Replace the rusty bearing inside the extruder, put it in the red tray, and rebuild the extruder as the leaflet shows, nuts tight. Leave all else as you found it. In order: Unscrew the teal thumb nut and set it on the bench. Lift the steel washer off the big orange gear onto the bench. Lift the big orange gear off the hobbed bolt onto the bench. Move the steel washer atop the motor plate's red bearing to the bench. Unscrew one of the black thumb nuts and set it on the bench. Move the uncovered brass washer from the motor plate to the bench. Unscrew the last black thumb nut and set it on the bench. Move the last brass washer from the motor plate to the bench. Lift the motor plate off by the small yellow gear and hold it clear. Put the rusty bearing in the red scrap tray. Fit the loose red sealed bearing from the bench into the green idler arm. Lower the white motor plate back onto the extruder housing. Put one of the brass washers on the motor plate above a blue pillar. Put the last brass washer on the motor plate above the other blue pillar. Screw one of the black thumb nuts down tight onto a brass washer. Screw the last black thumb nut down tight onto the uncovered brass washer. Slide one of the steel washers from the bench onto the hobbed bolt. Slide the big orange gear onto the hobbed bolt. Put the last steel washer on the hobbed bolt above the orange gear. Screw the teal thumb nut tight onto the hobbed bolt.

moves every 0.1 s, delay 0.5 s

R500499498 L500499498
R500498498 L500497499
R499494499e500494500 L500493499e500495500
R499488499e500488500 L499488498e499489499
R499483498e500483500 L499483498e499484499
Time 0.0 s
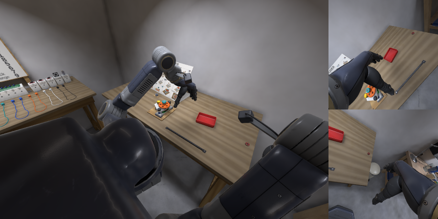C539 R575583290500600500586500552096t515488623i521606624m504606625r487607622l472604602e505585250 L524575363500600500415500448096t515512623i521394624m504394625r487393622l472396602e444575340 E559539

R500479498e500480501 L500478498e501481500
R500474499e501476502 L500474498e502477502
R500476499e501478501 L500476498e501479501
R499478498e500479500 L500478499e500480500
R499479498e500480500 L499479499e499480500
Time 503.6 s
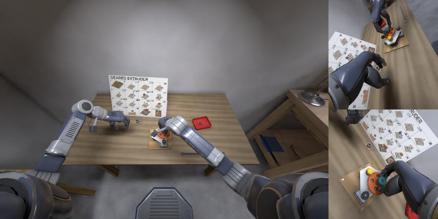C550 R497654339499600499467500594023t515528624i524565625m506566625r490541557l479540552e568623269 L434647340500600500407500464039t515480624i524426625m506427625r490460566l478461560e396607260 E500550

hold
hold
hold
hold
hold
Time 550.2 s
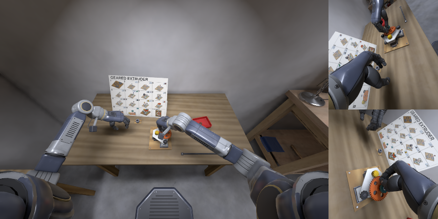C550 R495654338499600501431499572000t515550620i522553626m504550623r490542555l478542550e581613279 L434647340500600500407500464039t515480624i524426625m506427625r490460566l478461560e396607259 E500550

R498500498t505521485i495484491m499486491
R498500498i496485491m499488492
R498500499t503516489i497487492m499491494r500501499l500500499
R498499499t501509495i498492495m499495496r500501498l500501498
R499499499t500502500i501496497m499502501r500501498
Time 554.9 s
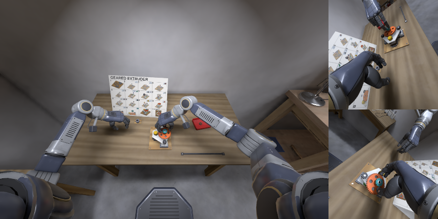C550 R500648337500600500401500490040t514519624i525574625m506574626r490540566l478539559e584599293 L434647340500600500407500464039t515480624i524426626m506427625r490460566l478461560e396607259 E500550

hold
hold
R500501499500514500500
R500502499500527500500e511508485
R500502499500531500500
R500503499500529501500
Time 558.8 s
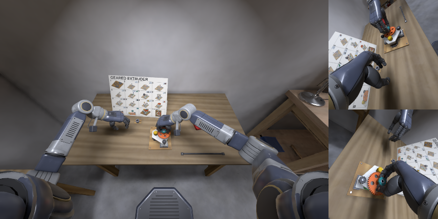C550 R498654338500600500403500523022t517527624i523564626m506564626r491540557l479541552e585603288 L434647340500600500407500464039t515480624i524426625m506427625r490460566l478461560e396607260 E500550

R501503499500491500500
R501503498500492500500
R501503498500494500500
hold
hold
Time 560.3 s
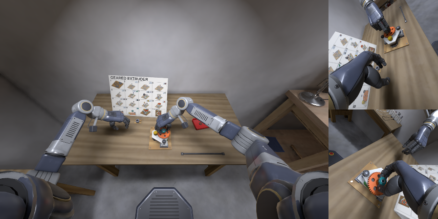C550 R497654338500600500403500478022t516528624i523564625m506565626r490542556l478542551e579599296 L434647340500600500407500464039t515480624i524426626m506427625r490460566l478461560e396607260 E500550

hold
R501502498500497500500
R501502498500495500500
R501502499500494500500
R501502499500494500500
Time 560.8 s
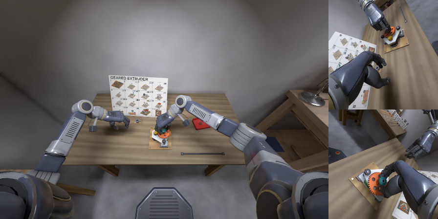C550 R497654338500600500406500467022t514528624i523564625m506565626r490542556l478542551e577597298 L434647340500600500407500464039t515480624i524426625m506427625r490460566l478461560e396607260 E500550

R501502498500495500500t502513496
R500501498500495500500t502511497i500494498
R500499499500494500500t502509498i500496499m500493498
R500499498500494500500
Rm500494498
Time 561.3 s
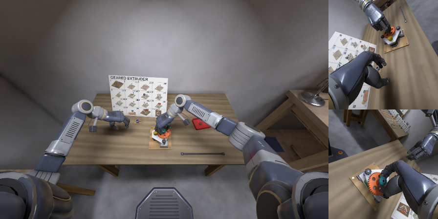C550 R497654339499600501408500461022t513528624i523564625m506565626r490542556l478542551e576597299 L434647340500600500407500464039t515480624i524426626m506427625r490460566l478461560e396607260 E500550

R501500499t501510498
hold
hold
R501500498500504500500t502512497i499495498m500493497
R501500499500508500500t502513497i499494498
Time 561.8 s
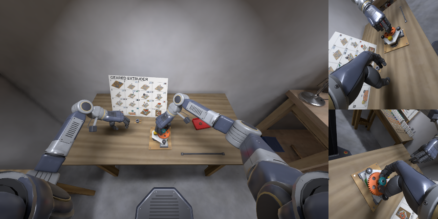C550 R497655338500600500413500451022t514527624i524563625m506565626r490542556l478542551e573596301 L434647340500600500407500464039t515480624i524426625m506427625r490460566l478461560e396607259 E500550

R501500499500509500500
R501500498500509500500
R501501499500509500500
R501501499500508500500t503513497
R500501499500505501500t504514496m500492497e504500498
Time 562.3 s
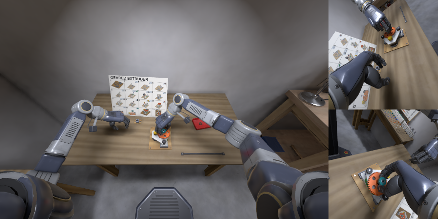C550 R497655338500600500412500453022t514527624i524563625m506565626r490542556l478542551e573596300 L434647340500600500407500464039t515480624i524426625m506427625r490460566l478461560e396607259 E500550

Rt505516496i498493498m499491497
R501500499500501500500t505518495m499490496
Rt506519495i498492498
hold
hold
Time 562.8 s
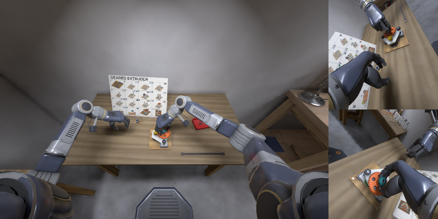C550 R498655338500600500405500468022t513527624i524563625m506565626r490542556l478542551e577598297 L434647340500600500407500464039t515480624i524426625m506427625r490460566l478461560e396607259 E500550

R500501499500502500500
R500501499500504500500
R500501499500505500500
R500501499500505500500t507518495
R501501499500504501500
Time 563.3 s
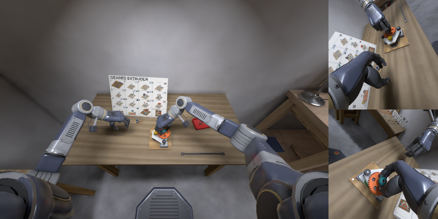C550 R498655338500600500405500470021t513528624i524563625m506565626r490542556l478542551e578598297 L434647340500600500407500464039t515480624i524426625m506427625r490460566l478461560e396607259 E500550

hold
Rt509518495
hold
Rt507514497i498494498m500492498
Rt502505499i499498499m500497499
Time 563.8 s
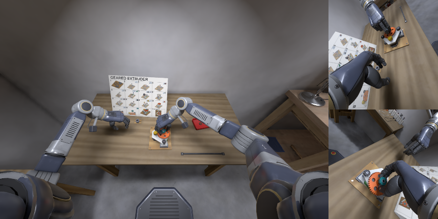C550 R497655338500600500403500477021t513528624i524563625m506565626r490542556l478542551e579598296 L434647340500600500407500464039t515480624i524426625m506427625r490460566l478461560e396607260 E500550

Rt500499500i500501500m500501500
Rt500498500i500502500m500502500
Rt501497500i500503500m500503500
Rt501496500i500504500m500504500
Rt502492500i500511500m500508499r500500503l500499501
Rt502495500i500509500r500499504l501498505
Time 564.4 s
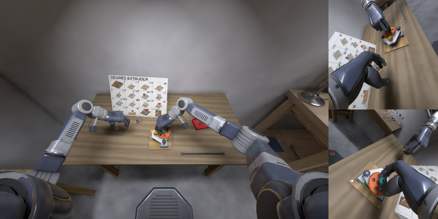C550 R497655338499600500403500477023t512527624i524563625m506566626r490542556l478542551e579599296 L434647340500600500407500464039t515480624i524426625m506427625r490460566l478461560e396607260 E500550

Rr500500505l500499504
R500499499m500501500r500499505l500499503
Rr500500503l500500502
Rr500500502
R501499499r500500502l501500502
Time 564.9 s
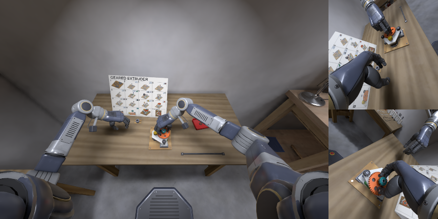C550 R497655338500600500403499478038t514520624i524572625m506573625r490542558l478541552e579599296 L434647340500600500407500464039t515480624i524426625m506427625r490460566l478461560e396607259 E500550

hold
R501498499l500500502
R501493499r500499501
R502487499l500500501
R507483499500501499500r500499501
R515483500500504500500
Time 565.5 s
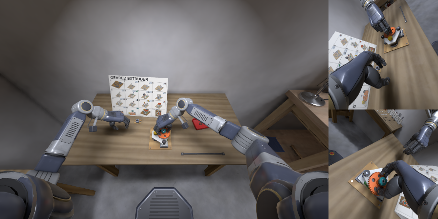C550 R497655338499600500403499478042t515518624i524575625m506575625r490541564l478540558e579599296 L434647340500600500407500464039t515480624i524426625m506427625r490460566l478461560e396607259 E500550

R529489500500508500500
R543496501500510500500e528502479
R551499501500512500500e531502474
R553499501500513500500e528503470
R553499502500513500500e524503470
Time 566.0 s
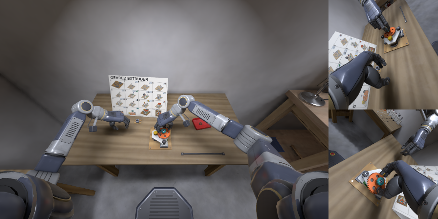C550 R499649338500600500402500479042t515518624i524575625m506575625r490540566l478539559e581598296 L434647340500600500407500464039t515480624i524426625m506427625r490460566l478461560e396607259 E500550

R553499502500513500500e521502471
R553500502499514500500e519502472
R552500502499513499500e516501474
R550499502500512499500e513499477
R547498502500512500500e510498479
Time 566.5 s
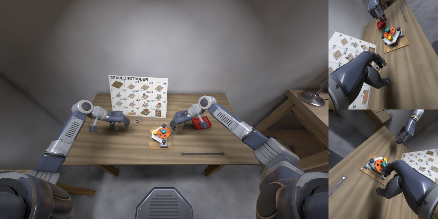C550 R524648340500600500400500501042t515518624i524575625m506575625r490540566l478539559e595599283 L434647340500600500407500464039t515480624i524426625m506427625r490460566l478461560e396607259 E500550

R536499501500509500500e507499486
R522500500500506499500e504499492
R510499500
hold
R499500499500500500500
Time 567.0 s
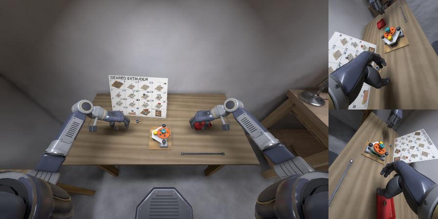C550 R553647341500600500403500526042t515518624i524575625m506575625r490540566l478539559e605600267 L434647340500600500407500464039t515480624i524426625m506427625r490460566l478461560e396607259 E500550

hold
hold
hold
hold
R499499499
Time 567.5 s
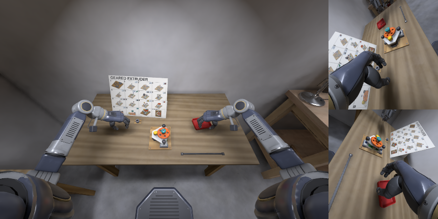C550 R561647342500600500406500533042t515518624i524575625m506575625r490540566l478539559e608600263 L434647340500600500407500464039t515480624i524426626m506427625r490460566l478461560e396607260 E500550

hold
hold
hold
hold
hold
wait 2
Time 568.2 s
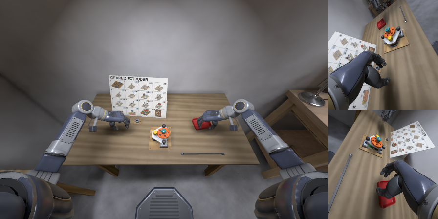C550 R561647342500600500406500533042t515518624i524575625m506575625r490540566l478539559e608600263 L434647340500600500407500464039t515480624i524426625m506427625r490460566l478461560e396607259 E500550

hold
hold
hold
hold
hold
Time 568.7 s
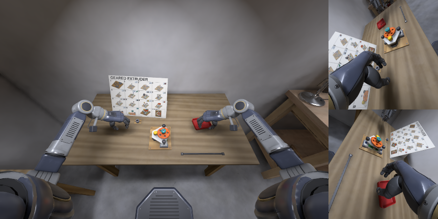C550 R561647342500600500406500533042t515518624i524575625m506575625r490540566l478539559e608600263 L434647340500600500407500464039t515480624i524426625m506427625r490460566l478461560e396607259 E500550

hold
hold
hold
hold
hold
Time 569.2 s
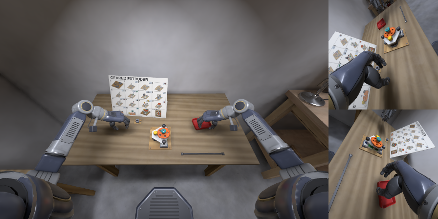C550 R561647342500600500406500533042t515518624i524575625m506575625r490540566l478539559e608600263 L434647340500600500407500464039t515480624i524426625m506427625r490460566l478461560e396607259 E500550

done
